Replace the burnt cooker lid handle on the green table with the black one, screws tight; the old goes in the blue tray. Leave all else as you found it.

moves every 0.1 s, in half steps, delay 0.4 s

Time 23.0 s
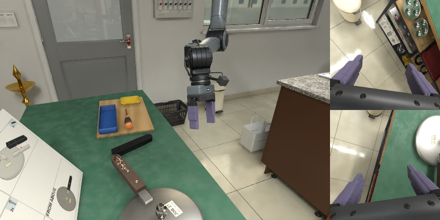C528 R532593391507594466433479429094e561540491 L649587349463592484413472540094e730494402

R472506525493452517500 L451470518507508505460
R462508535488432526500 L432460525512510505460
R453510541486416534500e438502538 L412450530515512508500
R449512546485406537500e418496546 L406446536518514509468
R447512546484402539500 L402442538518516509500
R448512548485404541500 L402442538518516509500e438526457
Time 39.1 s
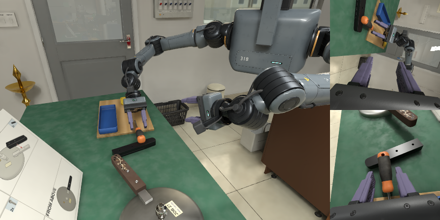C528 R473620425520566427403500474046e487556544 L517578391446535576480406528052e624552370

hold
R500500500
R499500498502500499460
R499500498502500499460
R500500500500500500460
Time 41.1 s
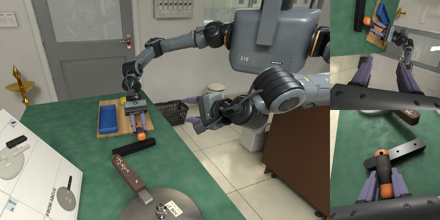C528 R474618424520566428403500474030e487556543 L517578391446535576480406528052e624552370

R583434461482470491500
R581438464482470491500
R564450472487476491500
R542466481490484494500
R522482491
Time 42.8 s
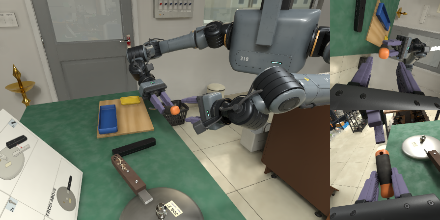C528 R503589411552547428419500442030e485558535 L517578391446535576480406528052e624552370

R490498525 B507511500
R489500523 B507510499
R493500517 B506508499
R494500514 B504506500
R496500509 B502504500
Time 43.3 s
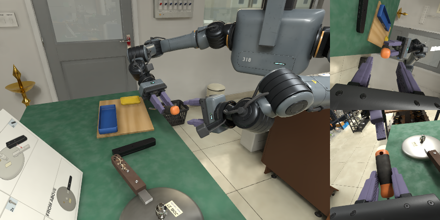C528 R503588411552547428419500442030e488555535 L519578386446535576480406528052e626552364

R500500504
hold
hold
hold
hold
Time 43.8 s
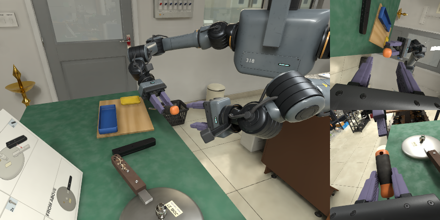C528 R502589411552547428419500442030e490553534 L520578382446535577480406528052e627552361

L494502510
L487506522
L477510543
L467514559
L462518566502498499500
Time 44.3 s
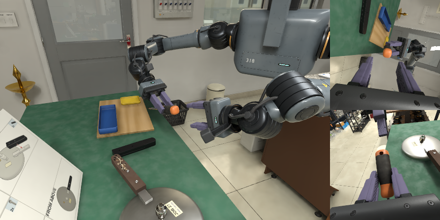C528 R502589411552547428419500442030e490553535 L520578383446535576480406528052e627552361

L458520568
L458522563
L462522557
L465522546
L472518538
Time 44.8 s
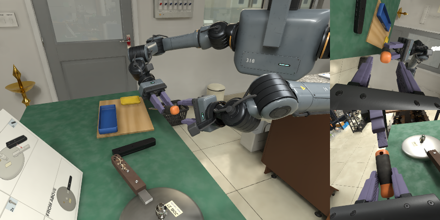C528 R502589411552547428419500442030e490553535 L512582397446534576479406528052e622559366

L480512528
L487510518
L493506508
L497502504
hold
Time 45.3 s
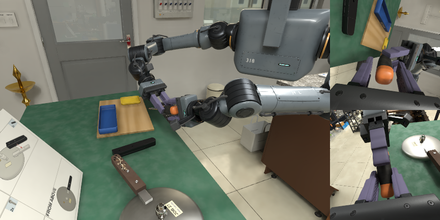C528 R502589411552547428419500442030e490553535 L503588411446534577480406528052e615562373

hold
L500500500500500500460
L500500500500500500460
L500500500500500500460
L500500500500500500460
L500500500500500500465
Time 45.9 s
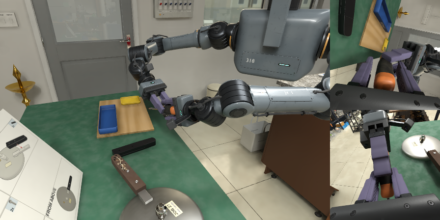C528 R502589411552547428419500442030e490553535 L501589413445534576480406528052e614562374

hold
hold
hold
hold
hold
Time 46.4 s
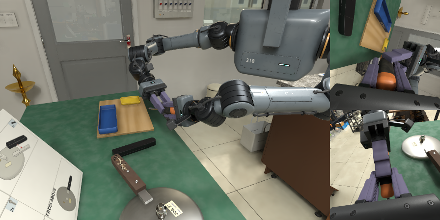C528 R502588411551547428419500442030e490553535 L501589413445534576479406528030e614562374

R500500500500500500527
hold
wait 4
R497498504
R492494511
R484486521
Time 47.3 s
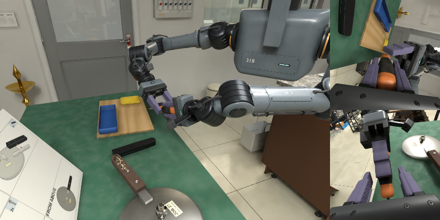C528 R502588411551547428419500442057e490553535 L501589413445534576479406528030e614562374

R474478533
R462480530503500501500 L504498494496500500500
R453488512504500503500 L512492483489502501500
R448504481504500504500 L524484463480506501500
R446526446510498506500 L538476443470508502500
R445538422512498510500 L551468423459512503500
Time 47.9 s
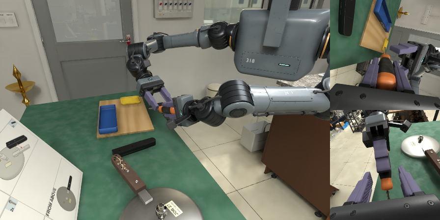C528 R498585417551547428419500442057e491548539 L501589413445535576479406528030e614562373

R445544409512498510500 L561464411453516504500
R443550408514500511500 L565462407452518502500
R443552408514500511500e497474356 L567466406450520498500
R447548412513500509500e507450362 L563470411453522496500e525392487
R451540424512500510500e519446368 L555474419460522496500e522398496
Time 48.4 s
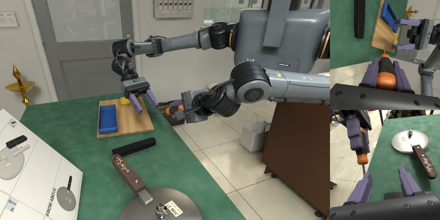C528 R483590406549555432419500441057e486555514 L511583398450554567485418555030e621546364

R456536435510500511500e536452366 L554478424462520496500e521412505
R461532444509502509500e548464373 L558480420460524496500e517414512
R467524452506502508500e552482394 L564482410458528492500e513410521
R478514469e537496435 L566484404456528488500e507420528
R489506487502500504500 L566486404455530487500e501434529
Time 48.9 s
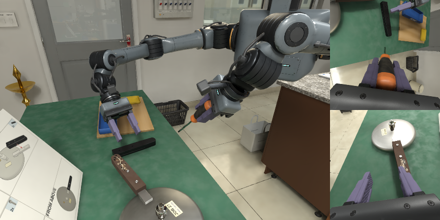C528 R468603383545566440420501440057e489544475 L528574373462580547498449586030e628520361

R495504498 L565490407459532485500
L565490407462532483500
L560492414464530482500
L552494425470524484500
L537498448479518488500
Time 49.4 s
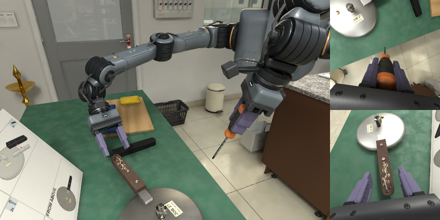C528 R462607374542570443420500441057e497542460 L546570347479596518522487597030e630500367

L520500472487510493500
L507500487
L503500496499502498500
hold
hold
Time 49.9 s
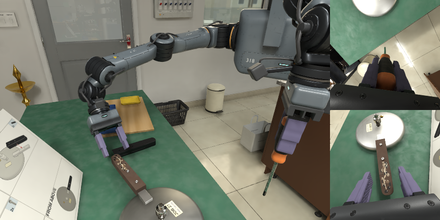C528 R462607374542571443419500441057e497542460 L560568328493600495543508590030e629494371

L498500501
hold
R501502497
R504508496
R509520491
R513530487500498500500
R515536486
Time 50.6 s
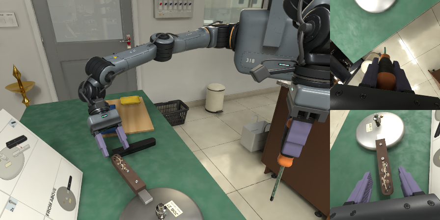C528 R462607374542571443419500441057e497542460 L560568327495600494544508589030e629494371

R513536489
R506530495500500500500
R503520496
R501510497
R499504498
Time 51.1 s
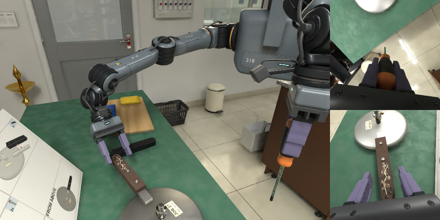C528 R465614371543571443420500440057e500546457 L561568327495600494544508589030e629494371

hold
hold
R500500500500500500460
R500500500500500500460
R500500500500500500460
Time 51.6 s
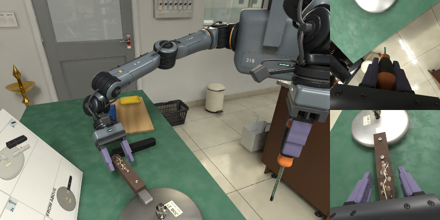C528 R466618370543571444420500440057e501548456 L560568327495600494544508589030e629494371

hold
R500500500500500500460
R500500500500500500467
hold
hold
hold
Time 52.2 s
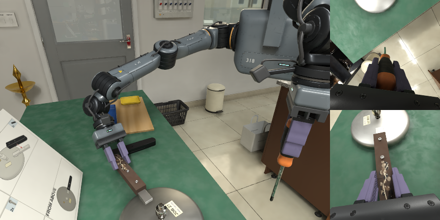C528 R466618370543571444420500440032e501549456 L560568327495600494544508589030e629494371

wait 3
R504502503500502500500
R507502505500504500500e480496528
R516504510500508500500e460498558
R525504514499510498500e453508581
R532502520499512498500e455522589
R538502521499510498500e467526586
R539502521499510498500
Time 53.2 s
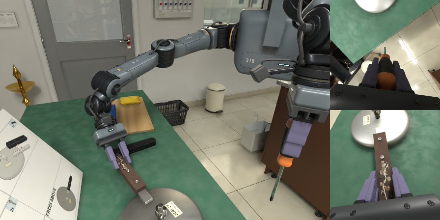C528 R467618371540571442417500444032e496548463 L560568327494600494544508589030e629494371

R538500519499512498500
R539500516499512498500
R537500515499510498500
R538500513499510498500
R535500512499510498500
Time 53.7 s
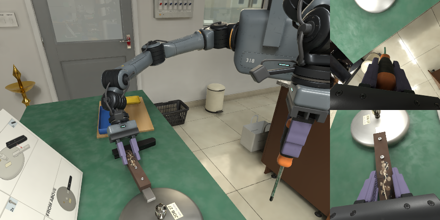C528 R475618376530571436410500457032e487554487 L560568327494600494544508589030e629494371

R530500510499508498500
R523500506499504498500
R515500504500502500500
hold
hold
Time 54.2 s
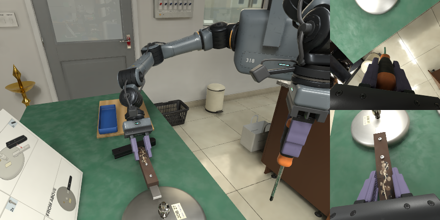C528 R483618380521571433405500470032e486558498 L560568327495600494544508589030e629494371

R503500501
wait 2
R504500498
R504500496 B500500498
R507500492500496500500 B500500497
R509500491 B500500495
R512500487500494500500 B500500494
R513500485 B500500492
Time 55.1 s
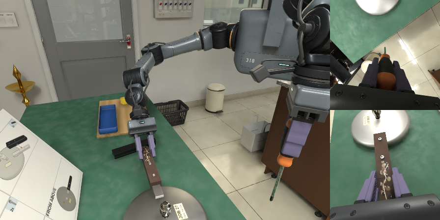C528 R485618380520571432404500472032e486558500 L560568327495600494544508589030e628494371

R515500481500494500500 B500500490
R516500479500494500500 B500500489
R518500478500494500500 B500500488
R521500474500492500500 B500500486
R523500470500492500500 B500500485
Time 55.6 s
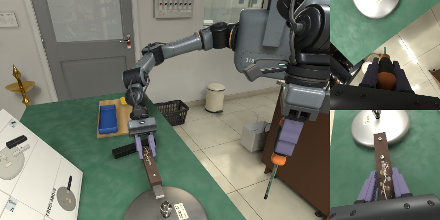C528 R485618380520571432404500471032e487558500 L557568328494600494546508588030e625494371

R525500470500492500500 B500500484
R526500467500492500500 B500500483
R527500464500490500500 B500500481
R529500463500490500500 B500500480
R530500462500490500500 B500500479
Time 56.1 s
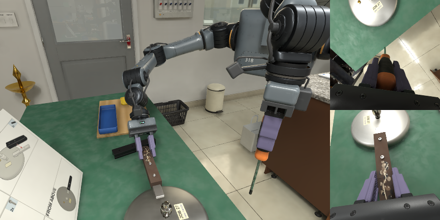C528 R485618380520571432404500471032e490559499 L549568332494600494551508586030e619494371

R531500460500490500500 B500500479
R531500460500490500500 B500500478
R533500459499490498500 B500500478
R533500459500490500500 B500500477
R534500456500490500500 B500500477
